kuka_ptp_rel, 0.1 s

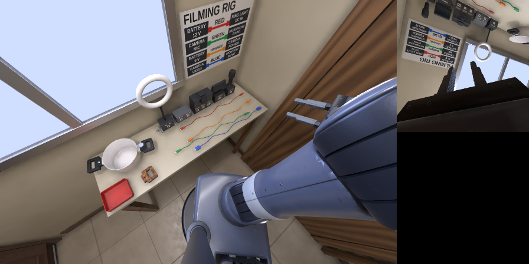R joints 68 4 109 60 106 24, 305 -111 1213, 61 72 -33, -75 39 -53, 36. Torso joints 525. Base. Camera 7 159 1535, 51 4 -86, 8 -100 0

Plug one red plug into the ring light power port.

PTP_REL {A1 -1.67, A2 -0.50, A3 -0.13, A4 -0.27, A5 -0.45, A6 -2.51}
